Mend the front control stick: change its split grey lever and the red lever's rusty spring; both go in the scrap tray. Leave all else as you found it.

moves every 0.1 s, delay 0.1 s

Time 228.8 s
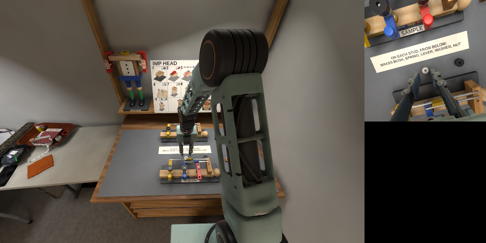C542 R502663364500600500600500503031e518521315

hold
R501507500
R501514501
R500519501
R500519500
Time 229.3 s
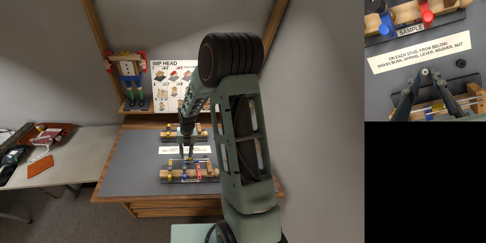C542 R502668365500600500600500503031e517524318

R500515500
R500510500
R500505500
hold
hold
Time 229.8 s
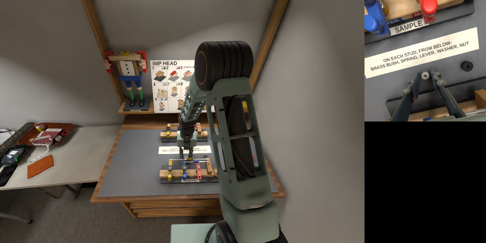C542 R502673365500600500600500503031e516527321

R500500500500500500469
hold
hold
hold
hold
hold
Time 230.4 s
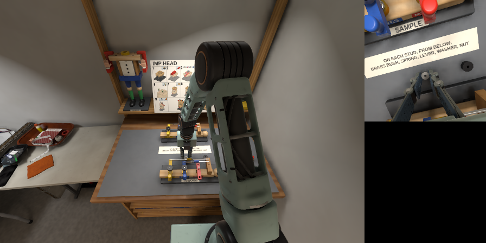C542 R502673364500600500600500503021e516527321

R500499500
R500491500
R500480500
R501466498
R503456494
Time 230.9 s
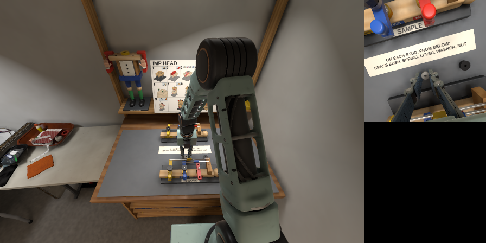C542 R502666364500600500600500503021e518522316

R508454485
R513458476
R518468466
R522480459
R523492457
